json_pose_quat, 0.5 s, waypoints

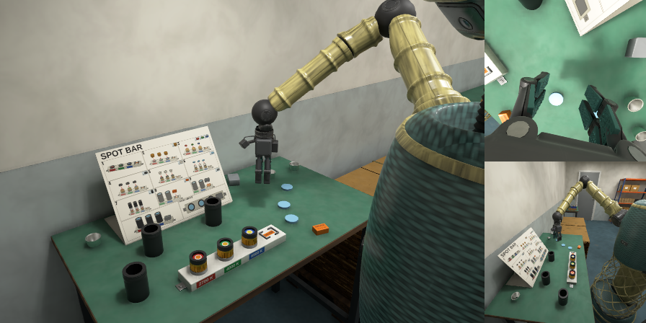R 636 -397 926, 0 0 -100, 41 -91 0, 66. Base. Camera 111 634 1496, 47 -78 -41, -86 -51 0
{"arm": {"position": [0.636, -0.397, 0.926], "rotation": [0.000, -0.977, -0.212, 0.000], "gripper": 0.066}, "base": [0.000, 0.000, 0.000]}

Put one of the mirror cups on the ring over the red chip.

{"arm": {"position": [0.702, -0.584, 0.903], "rotation": [-0.004, -0.977, -0.212, -0.001]}}
